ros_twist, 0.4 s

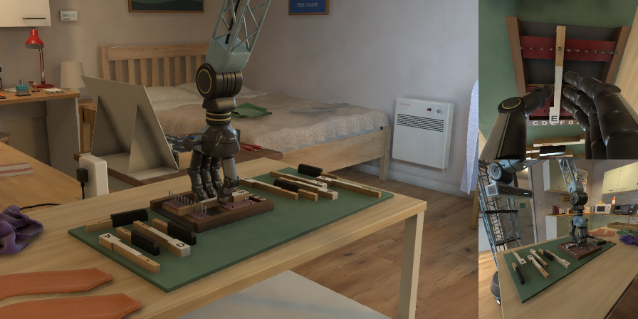R 781 62 60, 6 -3 -100, 93 -37 6, 18, tips 0 -22 176, 30 19 178, 0 19 178, -30 20 178. Camera 144 1132 473, 46 -85 -26, -88 -47 0

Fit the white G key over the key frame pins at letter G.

twist: {linear: {x: -0.017, y: -0.062, z: 0.070}, angular: {x: -0.01, y: 0.01, z: -0.31}}
gripper: {position: 0.016}
thumb: {thumb_x: 0.000, thumb_y: -0.003, thumb_z: 0.003}
index: {index_x: 0.000, index_y: 0.000, index_z: 0.000}
middle: {middle_x: 0.000, middle_y: 0.000, middle_z: 0.000}
ring: {ring_x: 0.000, ring_y: 0.000, ring_z: 0.000}
